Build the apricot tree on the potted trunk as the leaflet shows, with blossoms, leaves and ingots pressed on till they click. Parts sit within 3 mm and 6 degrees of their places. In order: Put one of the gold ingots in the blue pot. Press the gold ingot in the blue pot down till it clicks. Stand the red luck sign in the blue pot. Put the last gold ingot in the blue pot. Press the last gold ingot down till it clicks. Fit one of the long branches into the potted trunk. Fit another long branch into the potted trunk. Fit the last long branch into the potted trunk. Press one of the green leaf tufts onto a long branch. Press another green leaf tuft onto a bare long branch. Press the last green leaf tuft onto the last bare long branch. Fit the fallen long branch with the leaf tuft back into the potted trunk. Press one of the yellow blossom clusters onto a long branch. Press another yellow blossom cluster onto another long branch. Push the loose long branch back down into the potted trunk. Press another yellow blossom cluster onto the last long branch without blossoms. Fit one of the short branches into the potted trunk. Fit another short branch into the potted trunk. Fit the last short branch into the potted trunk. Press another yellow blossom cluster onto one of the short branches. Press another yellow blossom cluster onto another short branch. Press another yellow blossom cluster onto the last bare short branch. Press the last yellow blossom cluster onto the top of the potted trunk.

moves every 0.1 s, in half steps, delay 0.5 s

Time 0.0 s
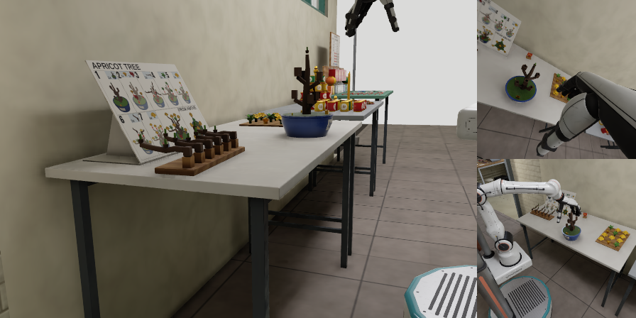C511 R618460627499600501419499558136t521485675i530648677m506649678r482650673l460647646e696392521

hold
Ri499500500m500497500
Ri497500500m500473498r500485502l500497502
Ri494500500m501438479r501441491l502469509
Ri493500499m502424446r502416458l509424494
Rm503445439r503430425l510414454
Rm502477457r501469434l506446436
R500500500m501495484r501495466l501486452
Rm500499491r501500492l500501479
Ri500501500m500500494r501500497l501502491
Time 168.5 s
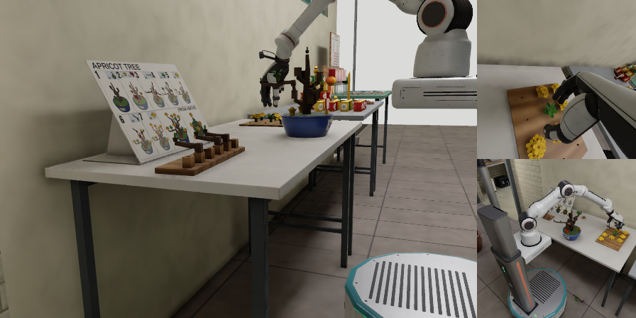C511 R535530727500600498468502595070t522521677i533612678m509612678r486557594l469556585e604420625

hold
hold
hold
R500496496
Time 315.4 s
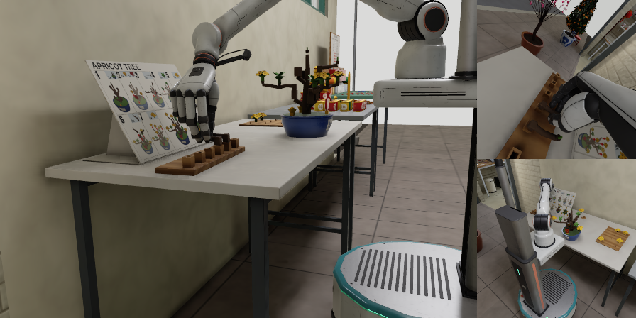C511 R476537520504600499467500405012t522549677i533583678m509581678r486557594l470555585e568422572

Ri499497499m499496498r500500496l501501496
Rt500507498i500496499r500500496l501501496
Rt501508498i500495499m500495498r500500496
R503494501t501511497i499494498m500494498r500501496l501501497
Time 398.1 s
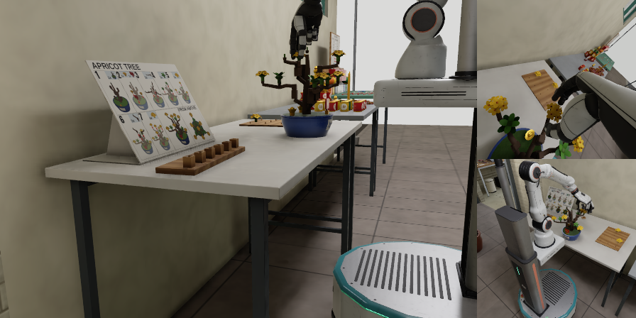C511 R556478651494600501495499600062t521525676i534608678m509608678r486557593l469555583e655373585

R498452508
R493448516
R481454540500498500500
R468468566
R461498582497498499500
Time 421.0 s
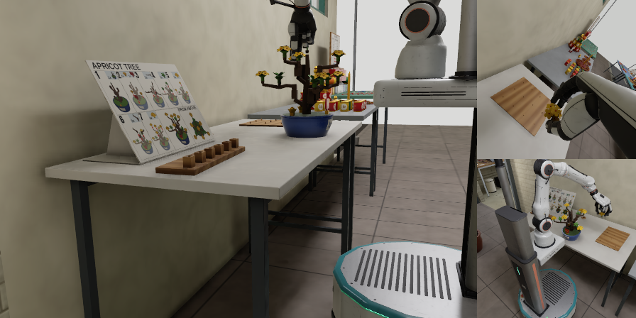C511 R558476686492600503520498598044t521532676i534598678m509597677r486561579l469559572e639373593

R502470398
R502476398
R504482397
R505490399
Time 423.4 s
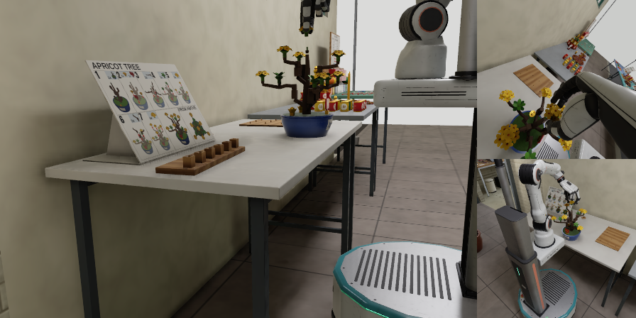C511 R559459624493600501519500598044t521532676i534598678m509597677r486561579l469559572e663374588

R500512500
R500514500
R501510502
hold
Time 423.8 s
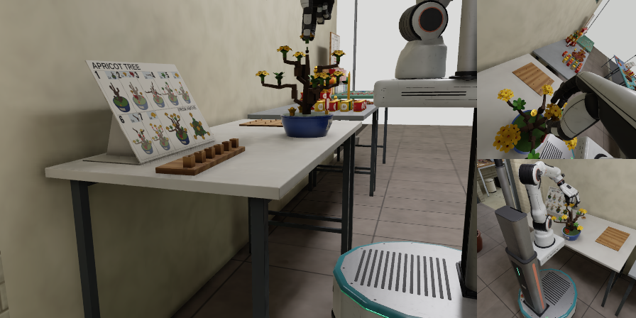C511 R560465625490599501523501597044t521532676i534598678m509597677r486561579l469559572e663374588

hold
hold
R502508499
R502518499
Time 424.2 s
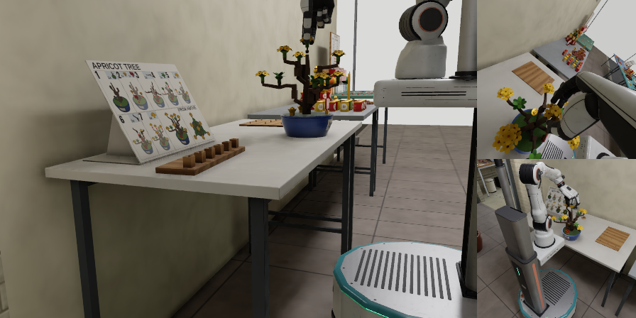C511 R560467625490599501524501597044t521532676i534598678m509597677r486561579l469559572e662374588

R501522502
R501520502
R503522501
R503518501
R501506502
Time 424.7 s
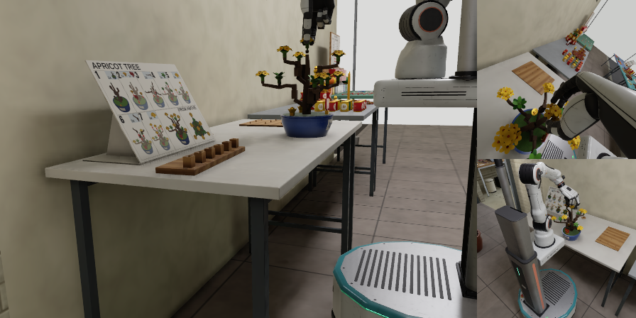C511 R560469624490599501524501597044t522532676i534598678m509597677r486561579l469559572e662374588

R500496500
R500494500
hold
hold
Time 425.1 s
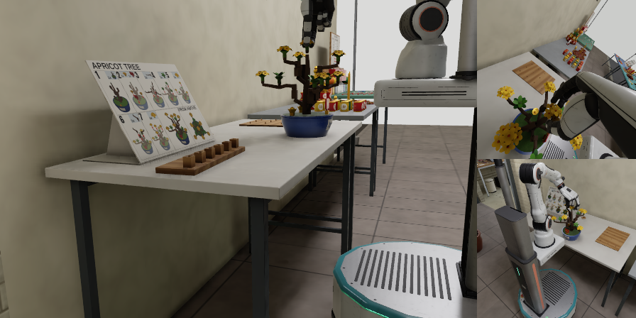C511 R560470625489599502523501597044t522532676i534598678m509597677r486561579l469559572e662374588

R501500502
hold
hold
hold
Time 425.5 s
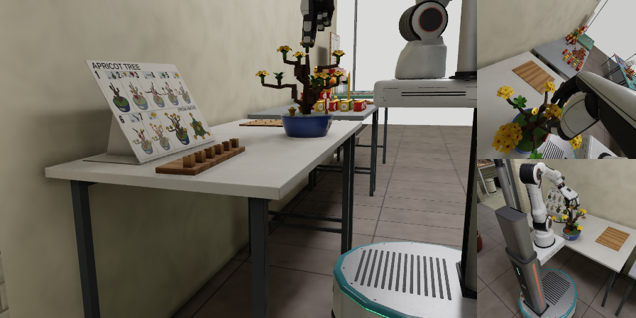C511 R560469625490599501524501597044t522532676i534598678m509597677r486561579l469559572e662374588

Rt501517497i499491498m500493498
Rt500503500i500498500m500499500
Rt500499500i500501500m500501500
Rt500499500i500502500m500502500
R502500499t500499500i500502500m500502500
Rt500498500i500502500m500503500
Rt500493500i499508500m500508500r500498503l501498503
Rt500495500r501499505l500498505
Rt500498500r501496507l501496506
Ri500501500r500498508l500498507
Rr499499506l501500505
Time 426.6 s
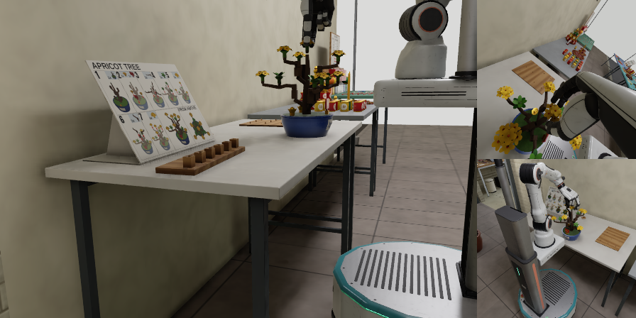C511 R560469624490599501524501597049t521530677i534600678m509600678r486561579l469559572e662374588

Rr499501505l501500505
Rr500500503
Rr500500503l500500502
Rl500500501
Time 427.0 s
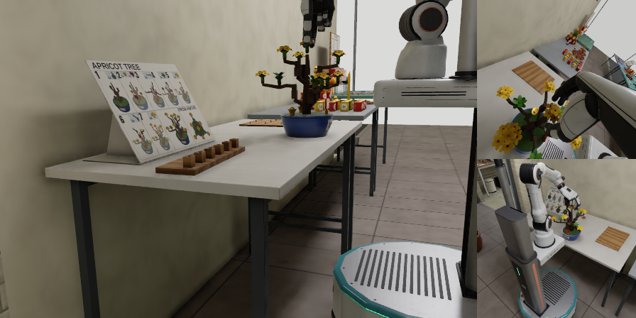C511 R560469624490599501524501597062t521525677i533608678m509607678r487558586l469556578e662374588

R501492502t500496500i500504500m500504500r500500501l500500501
R501474502t500490500i500509500m500510500
R501458502t500485500i500514500m500515500
R503450501500502500500t500484500i500516500m500516500
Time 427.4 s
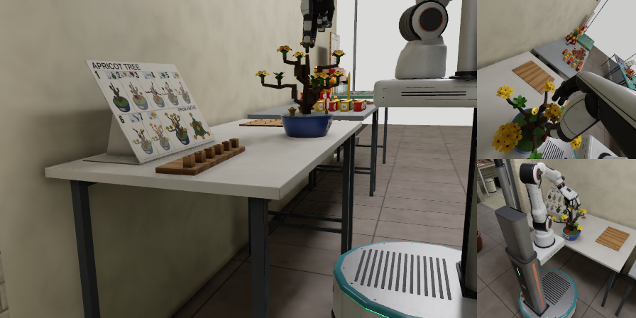C511 R560469624490599501524501597061t521525677i534608678m509607678r486557592l470555584e662374588

R511446503500510500500
R526438509500520500500
R538432515499528498500
R551428522499534498500
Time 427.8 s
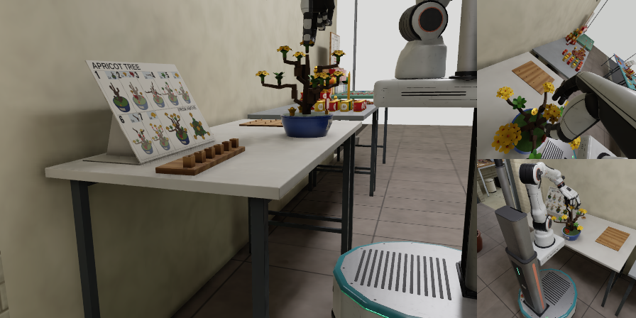C511 R561465625490599501524501597074t521519677i534614678m509614678r486557594l470555585e664374588

R558430525499536498500
R557440523501534497500
R548452519501528497500
R531468515501520497500
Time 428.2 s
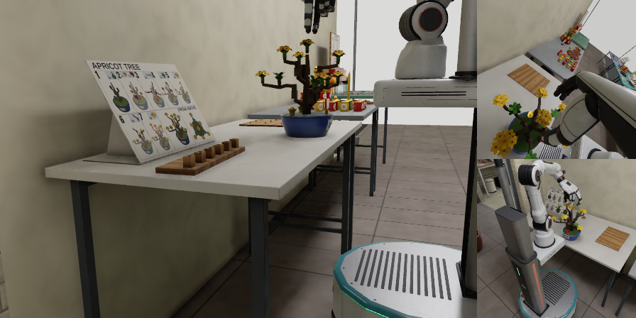C511 R564453626489599502534501594100t521506677i534627678m509627678r486557594l470555585e667375587

R518482511501512497500
hold
hold
hold
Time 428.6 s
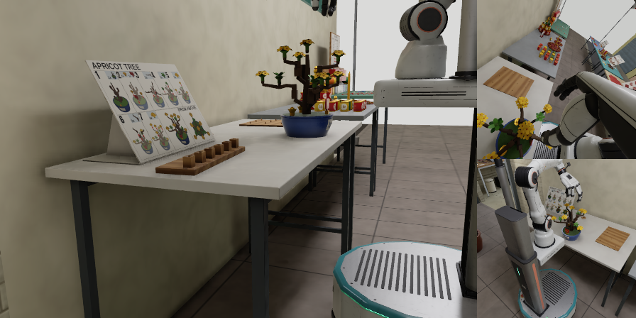C511 R577438631490599504556502583101t521505677i534628678m509627678r486557594l470555585e671376585

hold
hold
hold
hold
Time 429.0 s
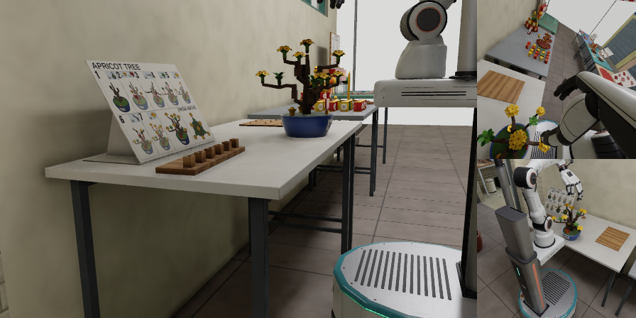C511 R580435632490599505562502578101t521505677i534628678m509627678r486557594l470555585e671376584

hold
hold
hold
hold
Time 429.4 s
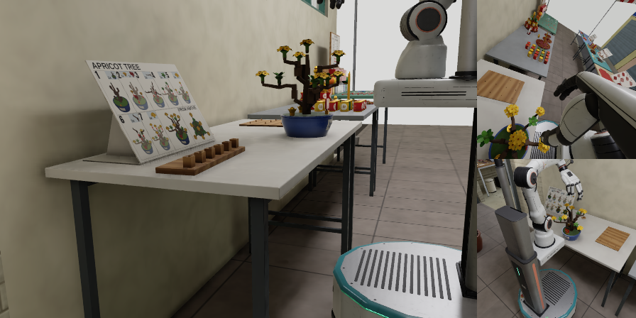C511 R580435632491599505562501578101t521505677i534628678m509627678r486557594l470555585e671376585

hold
hold
hold
hold
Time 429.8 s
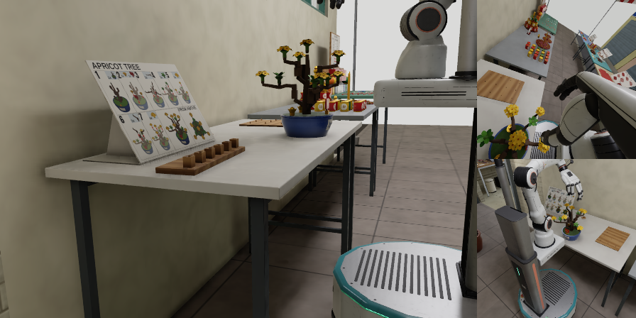C511 R580435632491599506562501578101t521505677i534628678m509627678r486557594l470555585e671376585

hold
hold
hold
hold
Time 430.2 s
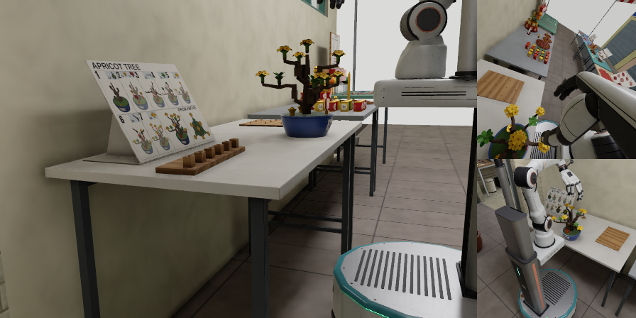C511 R580435632491599506562501578101t521505677i534628678m509627678r486557594l470555585e671376585

done
